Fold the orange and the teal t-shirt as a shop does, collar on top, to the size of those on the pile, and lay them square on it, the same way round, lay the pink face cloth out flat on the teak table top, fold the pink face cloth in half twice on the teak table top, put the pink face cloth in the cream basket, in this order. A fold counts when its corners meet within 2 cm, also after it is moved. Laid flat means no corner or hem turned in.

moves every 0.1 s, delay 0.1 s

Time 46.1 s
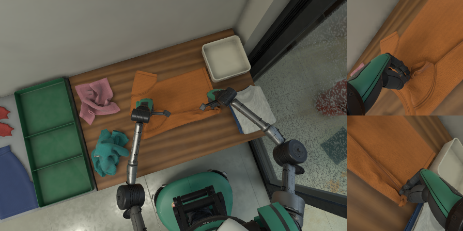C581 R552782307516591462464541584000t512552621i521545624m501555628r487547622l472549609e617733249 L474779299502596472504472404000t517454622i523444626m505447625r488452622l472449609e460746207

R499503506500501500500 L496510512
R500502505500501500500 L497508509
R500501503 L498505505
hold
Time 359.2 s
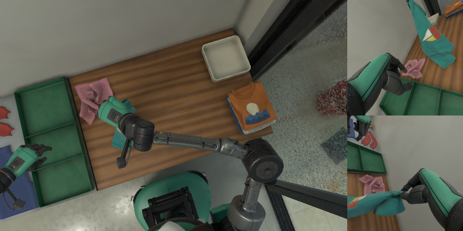C581 R454688284487592536412473539000t516539626i517552626m506545563r490543556l478542551e563666244 L383723249514596522449526418016t515475624i515431625m506457575r491460566l479461559e377704141

R518456509507503504500e512491491
R518459509507503503500
R518462510507503503500
R516463509506503503500
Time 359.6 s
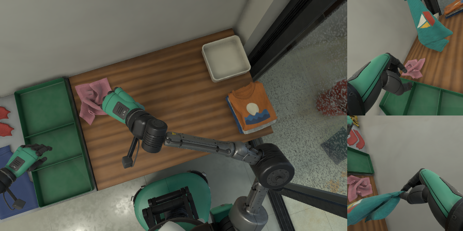C581 R461671288484588545415464540000t516539626i517552626m506545563r490543556l478542551e568662241 L383723249514597522449526418016t515475624i515431625m506457575r491460566l479461559e377704141

R515467508505502503500
R514470507505502503500
R512475507504502502500e505494494
R510479506504502502500
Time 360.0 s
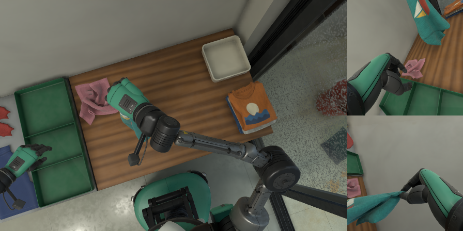C581 R467658291482584552418458539000t516539626i517552626m506545563r490543556l478542551e571661239 L383723249514597522449526418016t515475624i515431625m506457575r491460566l479461559e377704141

R506487503
hold
hold
hold
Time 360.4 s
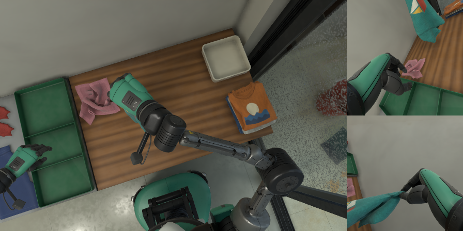C581 R469653292482582554419456539000t516539626i517552626m506545563r490543556l478542551e572659237 L383723249514597522449526418016t515475624i515431625m506457575r491460566l479461559e377704141

hold
hold
hold
hold
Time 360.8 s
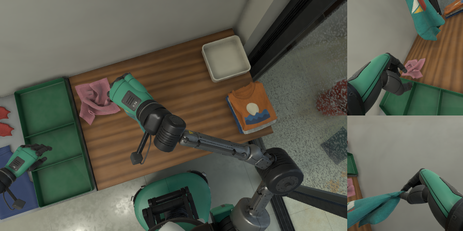C581 R469653292482582554419456539000t516539626i517552626m506545563r490543556l478542551e572659237 L383723249514597522449526418016t515475624i515431625m506457575r491460566l479461559e377704141

hold
hold
hold
hold
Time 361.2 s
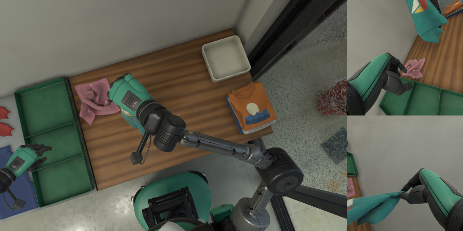C581 R469653292482582554419456539000t516539626i517552626m506545563r490543556l478542551e572659237 L383723249514597522449526418016t515475624i515431625m506457575r491460566l479461559e377704141

hold
hold
hold
hold
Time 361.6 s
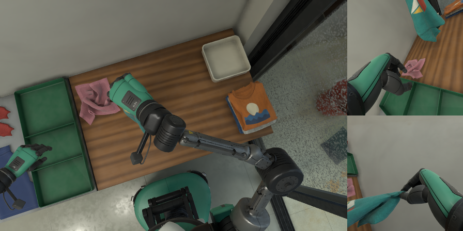C581 R469653292482582554419456539000t516539626i517552626m506545563r490543556l478542551e572659237 L383723249514597522449526418016t515475624i515431625m506457575r491460566l479461559e377704141

hold
hold
hold
hold
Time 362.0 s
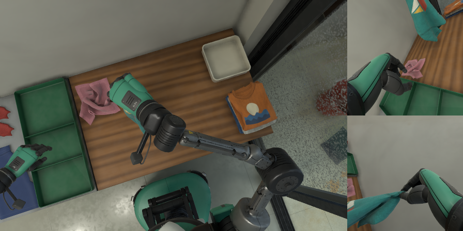C581 R469653292482582554419456539000t516539626i517552626m506545563r490543556l478542551e572659237 L383723249514597522449526418016t515475624i515431625m506457575r491460566l479461559e377704141

hold
hold
hold
hold
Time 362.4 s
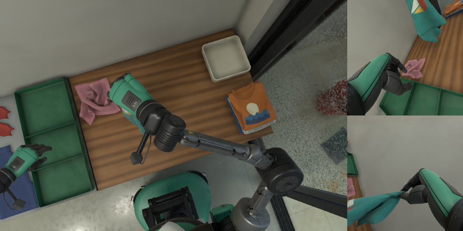C581 R469653292482582554419456539000t516539626i517552626m506545563r490543556l478542551e572659237 L383723249514597522449526418016t515475624i515431625m506457575r491460566l479461559e377704141

hold
hold
hold
hold
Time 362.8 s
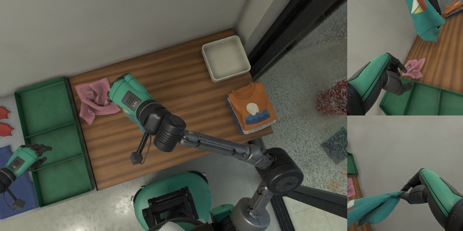C581 R469653292482582554419456539000t516539626i517552626m506545563r490543556l478542551e572659237 L383723249514597522449526418016t515475624i515431625m506457575r491460566l479461559e377704141

hold
hold
hold
hold
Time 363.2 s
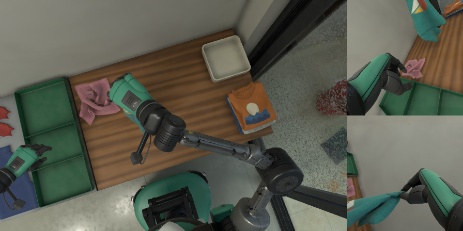C581 R469653292482582554419456539000t516539626i517552626m506545563r490543556l478542551e572659237 L383723249514597522449526418016t515475624i515431625m506457575r491460566l479461559e377704141

hold
hold
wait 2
R500506500
R500514500499500499500
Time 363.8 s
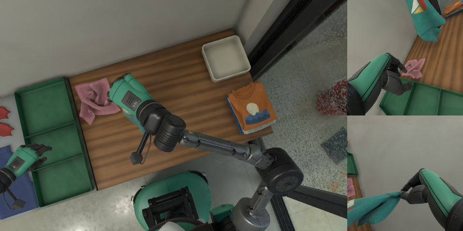C581 R469653292482582554419456539000t516539626i517552626m506545563r490543556l478542551e572659237 L383723249514597522449526418016t515475624i515431625m506457575r491460566l479461559e377704141

R500520500498500499500
R501521500498499499500
R501522500498499499500
R500524500497499498500
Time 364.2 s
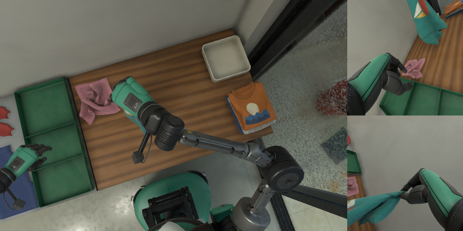C581 R469661292483583553418458540000t516539626i517552626m506545563r490543556l478542551e574661239 L383723249514597522449526418016t515475624i515431625m506457575r491460566l479461559e377704141

R500525500497499498500e504505502
R500525500497499498500
R500524499497499499500
R502524500497499499500
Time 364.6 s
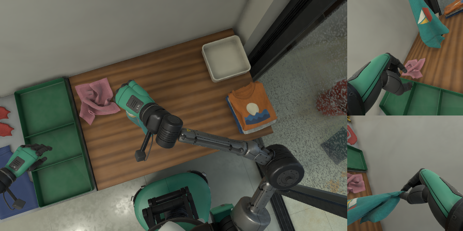C581 R469672293484586549417462540000t516539626i517552626m506545563r490543556l478542551e575664240 L383723249514597522449526418016t515475624i515431625m506457575r491460566l479461559e377704141

R508523503497499498500
R515522506496498498500
R523520510496498498500
R529520513496498498500e521513499
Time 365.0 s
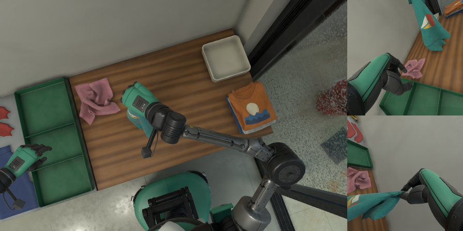C581 R473681294485588544415465540000t516539626i517552626m506545563r490543556l478542551e579668242 L383723249514596522449526418016t515475624i515431625m506457575r491460566l479461559e377704141

R531522514496498498500
R530524513495498498500
R529528513495498498500
R529530514495498499500
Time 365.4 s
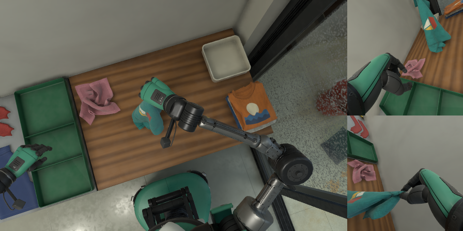C581 R485690299486591539413470540000t516539626i517552626m506545563r490543556l478542551e587674241 L383723249514597522449526418016t515475624i515431625m506457575r491460566l479461559e377704141

R529532515495498499500
R529533515495498499500
R529534515495498499500e517518495
R529535515495497500500e515517495
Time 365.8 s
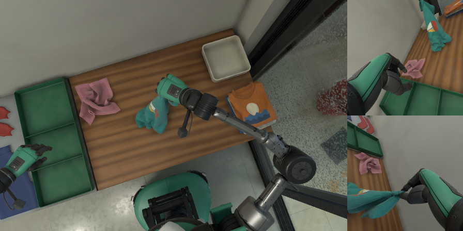C581 R496704305486594532412474539000t516539626i517552626m506545563r490543556l478542551e595683241 L383723249514597522449526418016t515475624i515431625m506457575r491460566l479461559e377704141

R528535515495497500500
R528535515495498499500
R528534514496498499500
R529532514496498500500
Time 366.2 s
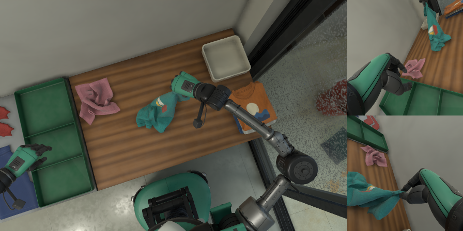C581 R508718311486596526410477538000t516539626i517552626m506545563r490543556l478542551e600690239 L383723249514596522449526418016t515475624i515431625m506457575r491460566l479461559e377704141

R528531513497498502500
R527530513498498503500
R527529512499499503500
R526528512499499503500
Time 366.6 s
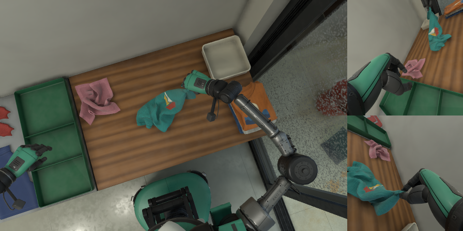C581 R519731317483596522410475536000t516539626i517552626m506545563r490543556l478542551e604697237 L383723249514596522449526418016t515475624i515431625m506457575r491460566l479461559e377704141

R525527511499499502500e506509495
R524526510499499502500e504507497
R522523509499499502500
R521523509499499503500
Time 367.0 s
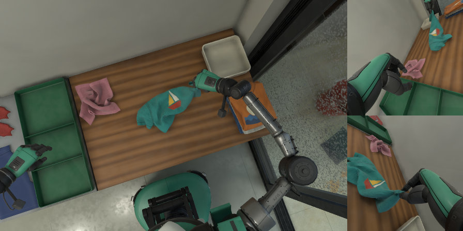C581 R528741321479596520410473536000t516539626i517552626m506545563r490543556l478542551e607701235 L383723249514597522449526418016t515475624i515431625m506457575r491460566l479461559e377704141

R520520509499499503500
R519520508499499502500
R518518507499499502500
R516516507
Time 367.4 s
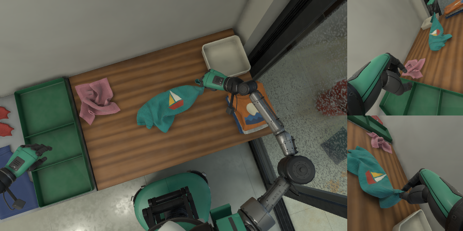C581 R536750324476595518411471535000t516539626i517552626m506545563r490543556l478542551e607705235 L383723249514597522449526418016t515475624i515431625m506457575r491460566l479461559e377704141

R514514506500499501500
R511512505500499501500
R507507503
hold
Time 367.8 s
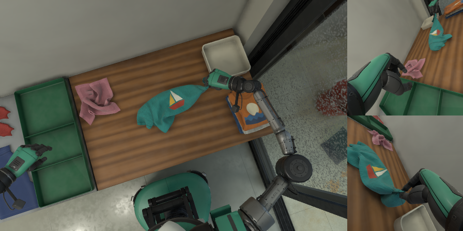C581 R542755327474595518411469534000t516539626i517552626m506545563r490543556l478542551e607708236 L383723249514597522449526418016t515475624i515431625m506457575r491460566l479461559e377704141

hold
hold
hold
hold
R501500500
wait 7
R501503500
R506520500499497498500
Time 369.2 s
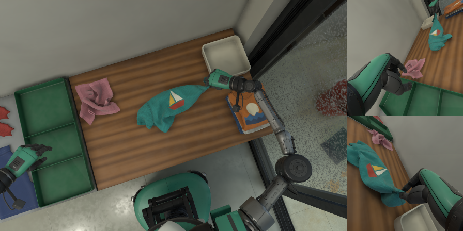C581 R542756327474595518411469534000t516539626i517552626m506545563r490543556l478542551e606708236 L383723249514597522449526418016t515475624i515431625m506457575r491460566l479461559e377704141

R511539501498495496500
R514551501498494494500e487512511
R514549502498495494500e486512511
R509531501499496496500e489508509
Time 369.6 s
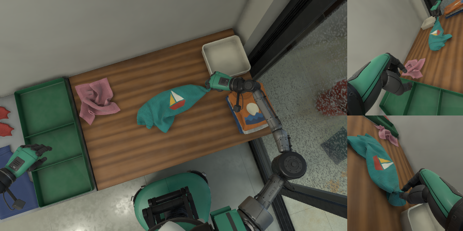C581 R546769327477596515408474530000t516539626i517552626m506545563r490543556l478542551e603712238 L383723249514597522449526418016t515475624i515431625m506457575r491460566l479461559e377704141

R504514500
R500500500
hold
hold
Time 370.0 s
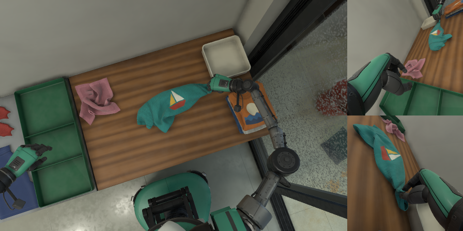C581 R548777328480597513406477527000t516539626i517552626m506545563r490543556l478542551e601714240 L383723249514597522449526418016t515475624i515431625m506457575r491460566l479461559e377704141

hold
Rt502523491i504479491
Rt501511495i502491496m500499504r500499502l500499501
Rt500494499i499509500m500498508r500498507l501498505
Rt500486499i499517500m500500507r500498509
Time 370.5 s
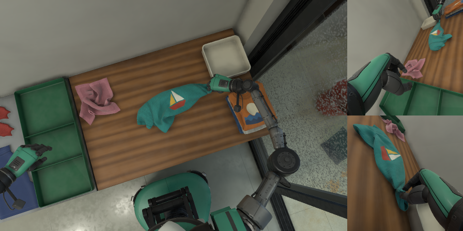C581 R548777328480597513406477527000t516539625i517553626m506544565r490542557l478541552e601714240 L383723249514597522449526418016t515475624i515431625m506457575r491460566l479461559e377704141

Rt499484499i498517499m500500506l500499504
Rt500489500i499511500m500500504r500500504
Rt500496500i500503500l500500502
Rm500500502
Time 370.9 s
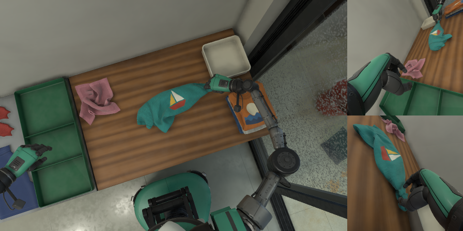C581 R548777328480597513406477527018t515524624i515570625m506543573r490540566l478540557e601714240 L383723249514597522449526418016t515475624i515431625m506457575r491460566l479461559e377704141

Ri500499500l501500502
hold
hold
Rl500499501
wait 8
R501492498500499498500 L510502503499502501500
